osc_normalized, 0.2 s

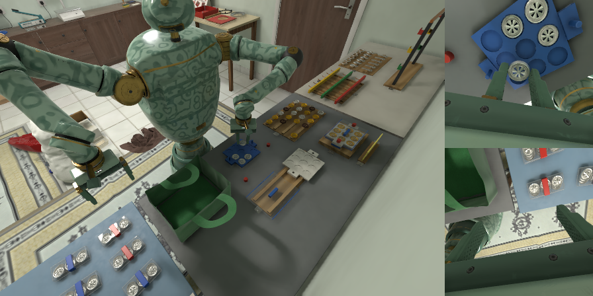R 310 -455 215, 0 0 -100, 0 -100 0, 110. L 350 89 51, 0 0 -100, -71 -70 0, 33. Base. Camera 811 -423 741, -53 44 -73, 68 73 -6

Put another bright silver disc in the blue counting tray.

[0.000, 0.000, 0.000, 0.000, 0.000, 0.000, -1.00, -0.111, -0.231, -0.008, 0.000, 0.000, 0.000, 0.47, 0.000, 0.000, 0.000]
